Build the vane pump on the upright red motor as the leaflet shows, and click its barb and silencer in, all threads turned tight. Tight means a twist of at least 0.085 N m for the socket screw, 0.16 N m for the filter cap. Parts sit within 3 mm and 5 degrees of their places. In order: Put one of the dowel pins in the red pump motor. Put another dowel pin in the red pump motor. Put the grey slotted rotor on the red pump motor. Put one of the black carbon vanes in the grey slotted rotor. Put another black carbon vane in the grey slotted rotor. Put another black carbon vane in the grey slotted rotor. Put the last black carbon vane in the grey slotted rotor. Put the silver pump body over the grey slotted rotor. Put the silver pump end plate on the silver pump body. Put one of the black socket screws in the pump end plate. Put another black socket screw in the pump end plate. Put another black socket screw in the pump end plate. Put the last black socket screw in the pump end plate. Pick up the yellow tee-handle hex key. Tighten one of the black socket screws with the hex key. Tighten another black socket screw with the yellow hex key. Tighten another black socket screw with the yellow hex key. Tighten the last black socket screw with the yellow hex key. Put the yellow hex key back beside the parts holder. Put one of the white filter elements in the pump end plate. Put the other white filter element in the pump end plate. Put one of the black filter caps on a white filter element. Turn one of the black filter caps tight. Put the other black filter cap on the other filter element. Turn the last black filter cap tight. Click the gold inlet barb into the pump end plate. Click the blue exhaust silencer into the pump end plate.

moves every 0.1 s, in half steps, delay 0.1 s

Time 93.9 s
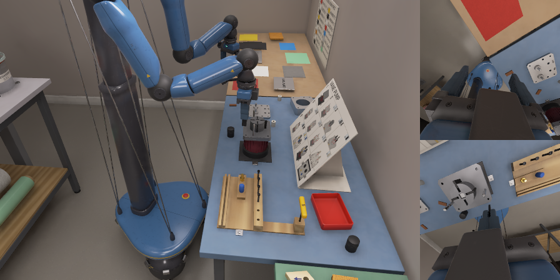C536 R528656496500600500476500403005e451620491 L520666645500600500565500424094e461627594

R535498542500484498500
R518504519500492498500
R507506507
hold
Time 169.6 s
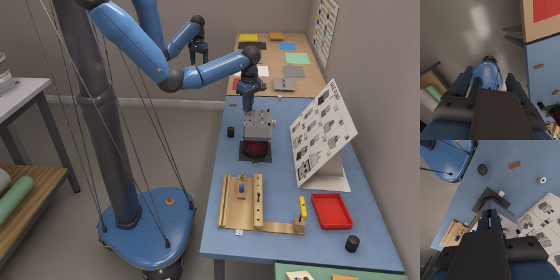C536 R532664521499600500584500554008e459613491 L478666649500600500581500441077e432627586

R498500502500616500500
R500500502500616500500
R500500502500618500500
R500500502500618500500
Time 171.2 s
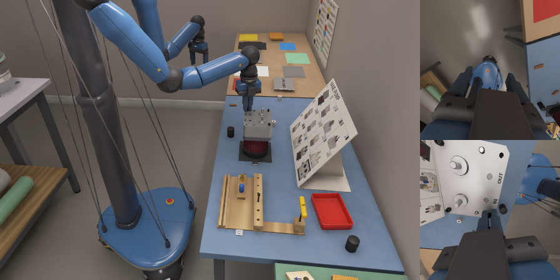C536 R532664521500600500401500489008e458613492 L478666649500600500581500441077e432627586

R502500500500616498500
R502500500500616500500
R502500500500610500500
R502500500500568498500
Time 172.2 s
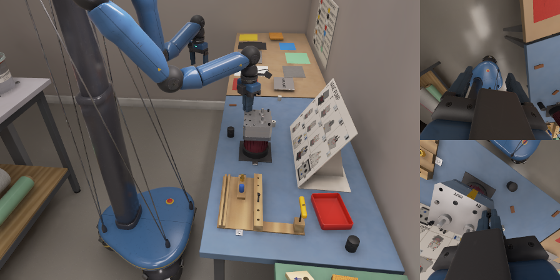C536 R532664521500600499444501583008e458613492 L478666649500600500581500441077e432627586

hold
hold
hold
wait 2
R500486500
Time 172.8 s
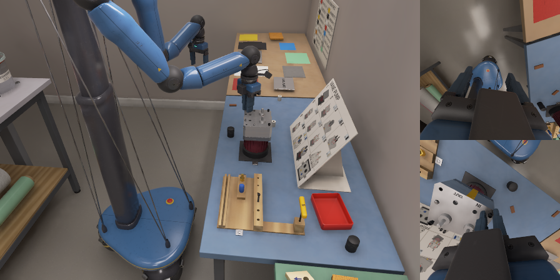C536 R532664521500600499444501583016e458613492 L478666649500600500581500441077e432627586

R500472498500496500508
R498468488500476500500
R491474475500454500500
R484480458500430500500
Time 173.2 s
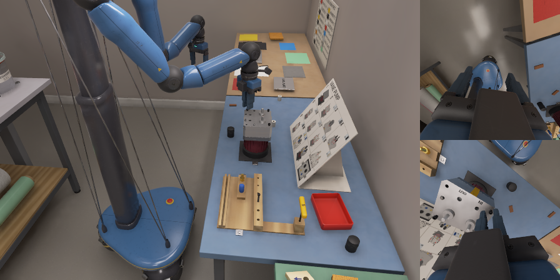C536 R532659520500600499437501578016e458613491 L478666649500600500581500441077e432627586

R479484443500412500500
R478492437500406502500
R478500439500408502500
R480504451500426500500
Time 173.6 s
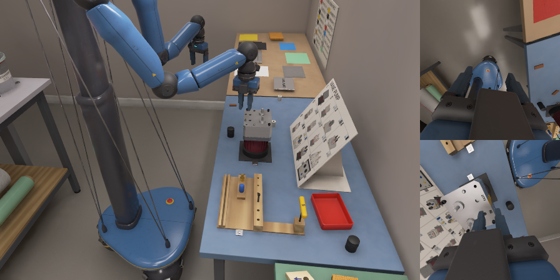C536 R528656509501600500404501527024e454617486 L478666649500600500581500441077e432627586

R486506468500448500500
R493504485500472502500
hold
hold
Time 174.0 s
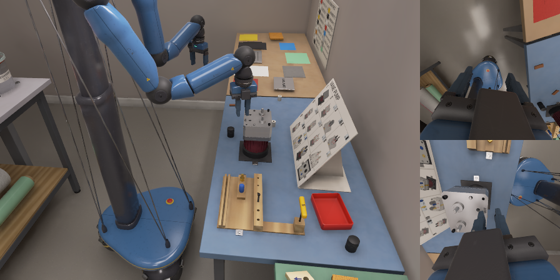C536 R525657501500600501401500485024e450619482 L478666649500600500581500441077e432627586

hold
hold
B502494500
B506483501
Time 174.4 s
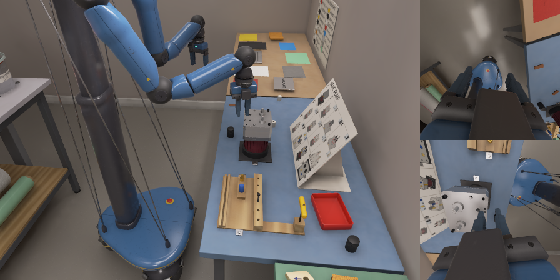C536 R525657501500600500401500485024e450619482 L478666649500600500581500441077e432627586

B511471502
B515462503
B518453503
B521447504
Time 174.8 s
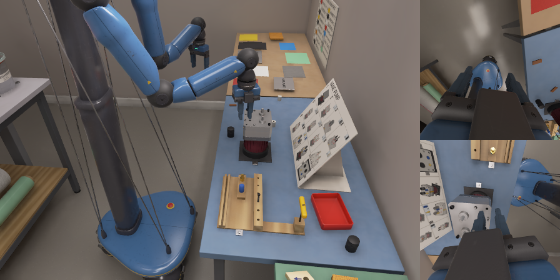C536 R527657491500600500401500485024e453619471 L479666639500600500581500442077e435627575

R501500494500500500500 B522443504
B522442504
B521444504
B520448504
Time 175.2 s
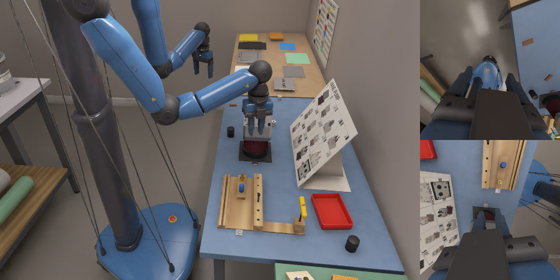C536 R534657465500600500401500484024e460619445 L485666612500600500582500443077e440627549

B518454504
B515461503
B512470502
B508481501
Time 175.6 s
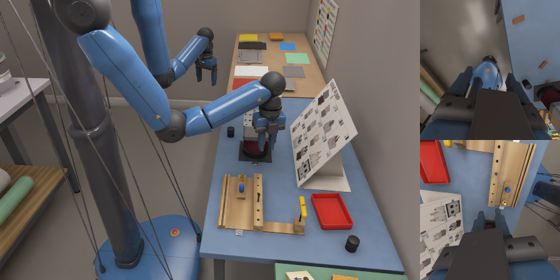C536 R540657444500600500402500482024e466619424 L489665590500600501583501443077e445627527

R498498509 B503492501
hold
hold
hold
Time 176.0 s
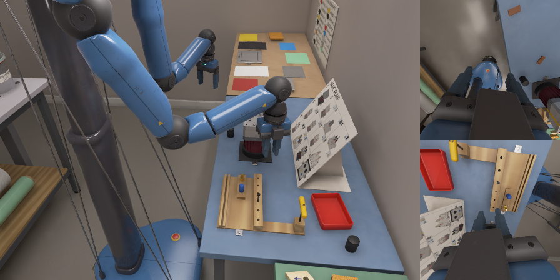C536 R542657439500600500402500482024e468619418 L490666585500600501583501444077e447627522

hold
L503496493500500500500
hold
hold
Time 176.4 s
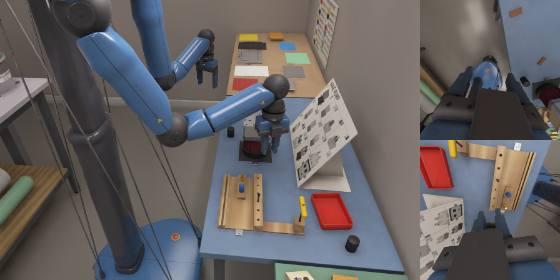C536 R542657440500600500402500482024e467619419 L490666586500600500583500444077e447627522

hold
hold
R493518493500472500500
R488540480500442500500
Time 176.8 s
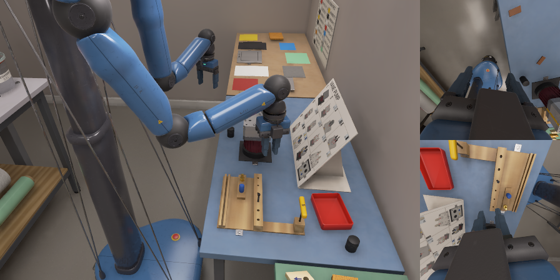C536 R542657440500600500402500482024e467619419 L490666586500600500583500444077e447627522

R480558469500418500500
R477568464500398500500
R474572460500390500500
R475568464500394500500
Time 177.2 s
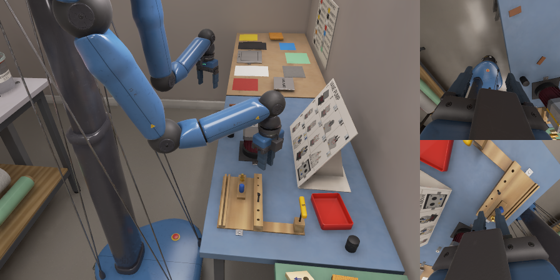C536 R538669434500600500429500429024e461622416 L490666586500600500583500444077e447627522

R481554475500414500500
R489538486500440500500
R497520493500468500500
R499506496
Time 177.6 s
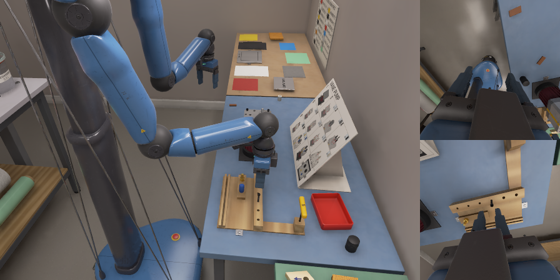C536 R534682428500600500487500401024e455624413 L490666586500600500583500444077e447627522

hold
hold
hold
hold
R500510500
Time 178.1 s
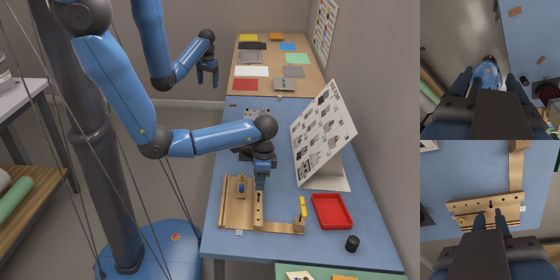C536 R534682427500600500491500400024e455624413 L490666586500600500583500444077e447627522

R502524498
R501536496
R501542496
R500538498
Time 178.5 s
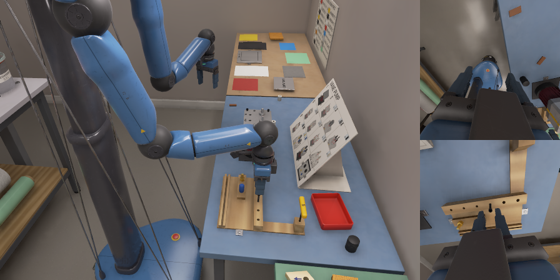C536 R534689427499600500491500400024e456624413 L490666586500600500583500444077e447627522

R500526500
R500514500
hold
hold
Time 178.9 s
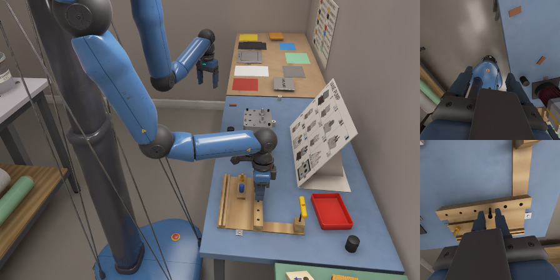C536 R534694427500600500491500400024e456624413 L490666586500600500583500444077e447627522

R500498500500500498476
hold
hold
hold
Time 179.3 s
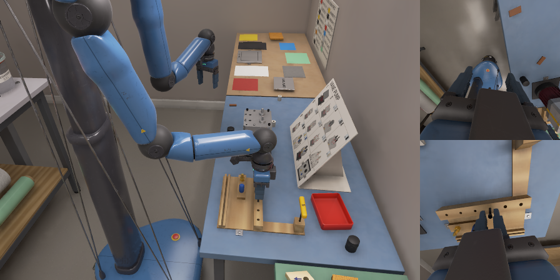C536 R534694427500600500491500400011e456624413 L490666586500600500583500444077e447627522

hold
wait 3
R500480500
R500462500
R498456502500496502500
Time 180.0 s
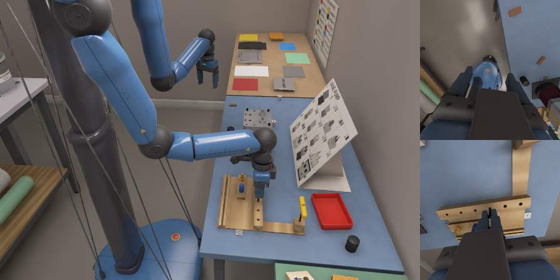C536 R534692427501600500491500400008e456624413 L490666586500600500583500444077e447627522

R499456506500486502500
R502456522500456500500
R504458540500426500500
R502458555500408500500
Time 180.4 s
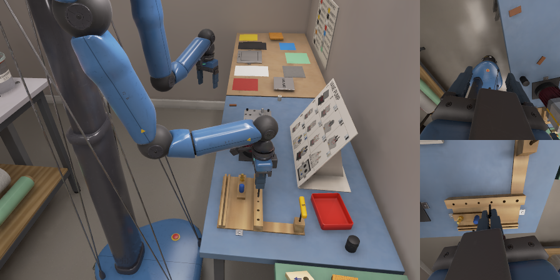C536 R534682429500600500508500400008e456624413 L490666586500600500583500444077e447627522

R502456561500400500500
R502454565500396500500
R502456565500394502500
R500458565500394502500
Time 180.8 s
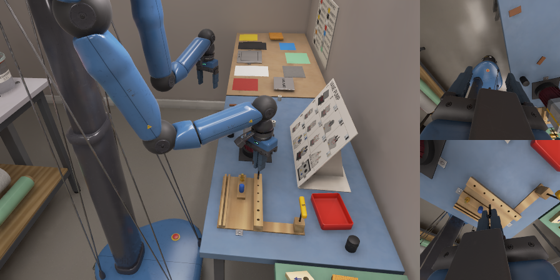C536 R535672442501600500574499433008e459622417 L490666586500600500583500444077e447627522

R498458565502394500500
R498460565502394500500
R496460566500394500500
R495460568500394500500
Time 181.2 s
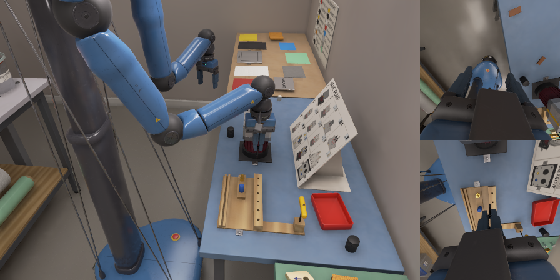C536 R535663457500600500600500508008e463620423 L490666586500600500583500444077e447627522

R495462568500394500500
R495466568500394500500
R493468571500394502500
R489468571500394502500
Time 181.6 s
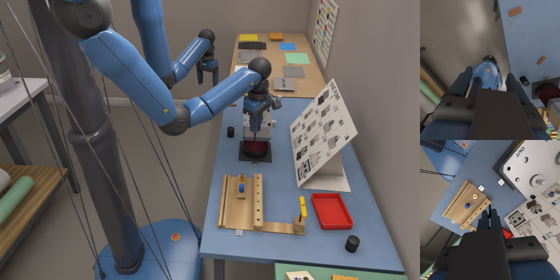C536 R533655472500600500562500579008e468616431 L490666586500600500583500444077e447627522

R487470570502394500500
R485478568502400500500
R483488562500408500500
R488498541500434500500
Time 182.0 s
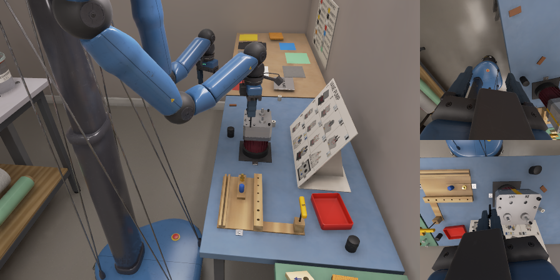C536 R531649488500600500486500599008e471612440 L490666586500600500583500444077e447627522

R492506520502462500500
R498506509502482500500
R498504502
R500502500
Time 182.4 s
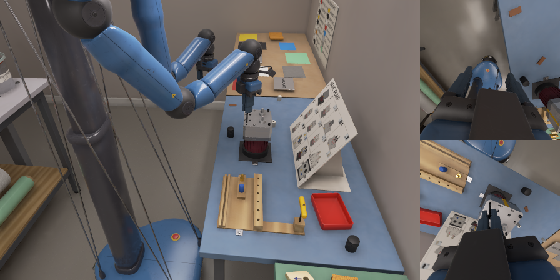C536 R529649494500600500453500588008e471610443 L490666586500600500583500444077e447627522

hold
hold
hold
R500502500
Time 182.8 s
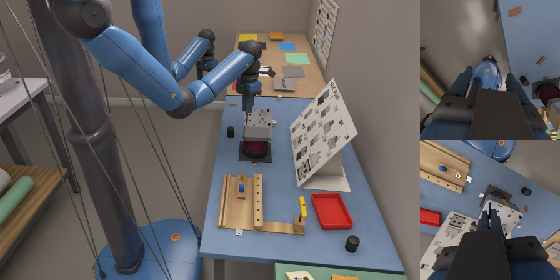C536 R529650494500600500453500588008e471610443 L490666586500600500583500444077e447627522

R500506498
R498510498
R498510498
R500510500
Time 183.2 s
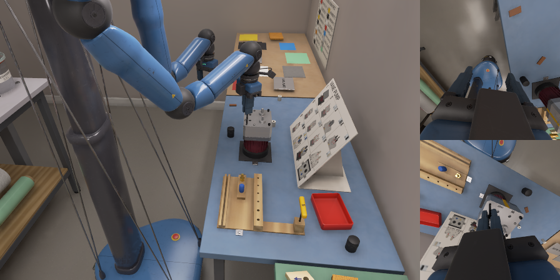C536 R529651494500600500453500588008e470611443 L490666586500600500583500444077e447627522

R500510500
hold
hold
hold
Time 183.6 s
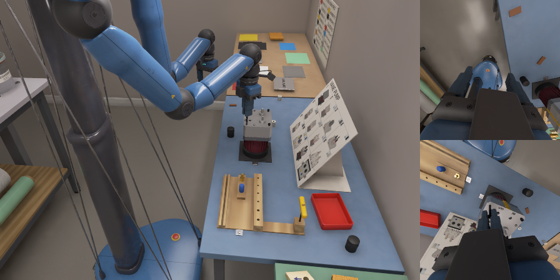C536 R529653494500600500453500588008e470611443 L490666586500600500583500444077e447627522

R500512500
R500526500
R500530500
R500530500
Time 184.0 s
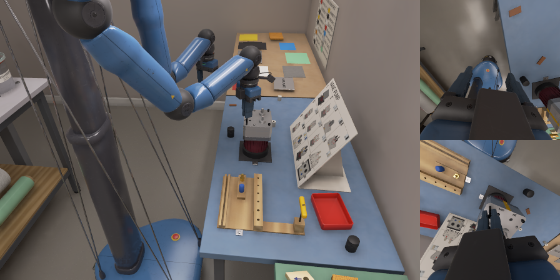C536 R529656494500600500453500588008e470611442 L490666586500600500583500444077e447627522

R500528500
R500528498
R500520500
R500512500
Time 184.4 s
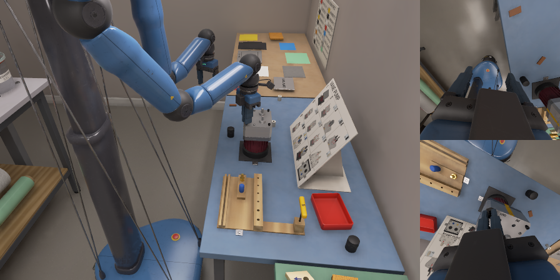C536 R529662494500600500453500588008e469612442 L490666586500600500583500444077e447627522

R500504500
hold
hold
R500500500500550500500
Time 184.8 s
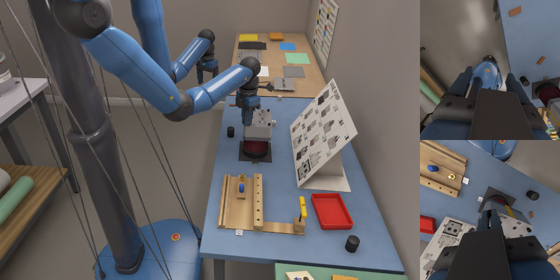C536 R529664494500600500453500588008e469612442 L490666586500600500583500444077e447627522

R500500500500600500500
R498500500500614500500
R498500500500616500500
R498500500500616500500
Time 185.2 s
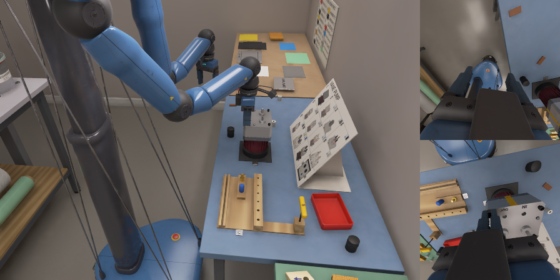C536 R529664494500600500522500598008e469612442 L490666586500600500583500444077e447627522

R498500500500616500500
R500500500500616500500
R500500502500618500500
R500500502500618500500
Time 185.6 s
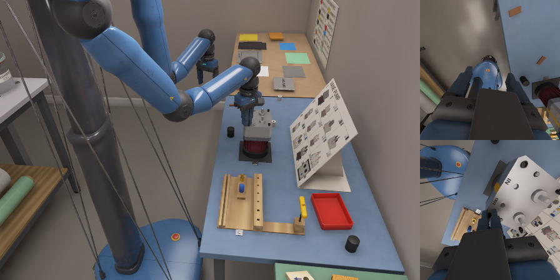C536 R529664494500600500590500544008e469612442 L490666586500600500583500444077e447627522

R500500502500616500500
R500500502500616500500
R500500502500616500500
R500500502500616500500
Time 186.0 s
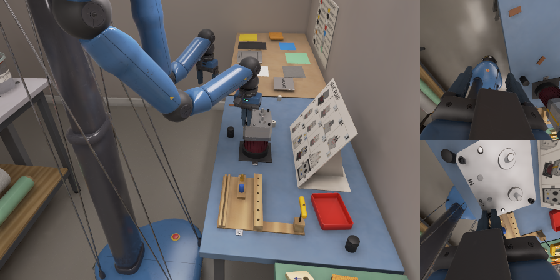C536 R529664494500600500590500457008e469612442 L490666586500600500583500444077e447627522

R500500502500616500500
R502500502500616500500
R502500502500616500500
R502500502500618498500
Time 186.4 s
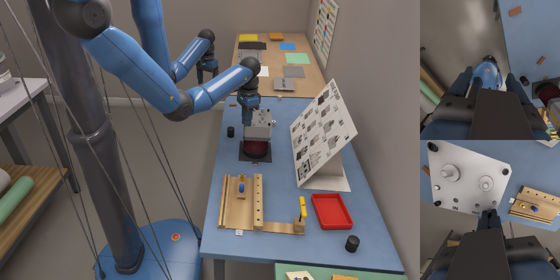C536 R528664494500600500523500403008e469612442 L490666586500600500583500444077e447627522

R502500502500618498500
R502500500500616500500
R502500500500616500500
R502500500500618500500
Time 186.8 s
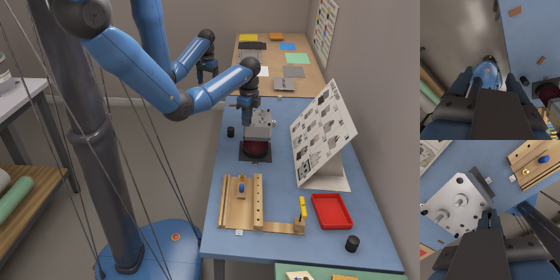C536 R529664494499600500438500422008e469612442 L490666586500600500583500444077e447627522

R502500500500616500500
R502500500500616500500
R502500500500618500500
R500500500500618500500
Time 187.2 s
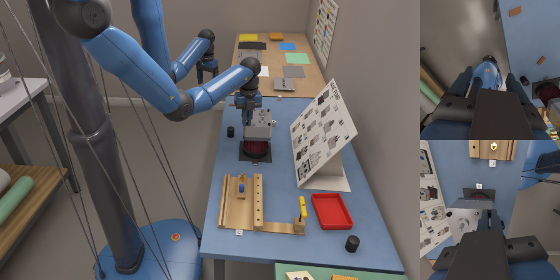C536 R529664494499600500400499500008e469612442 L490666586500600500583500444077e447627522

R500500500498608500500
R500500498498566500500
R500500498500522500500
hold
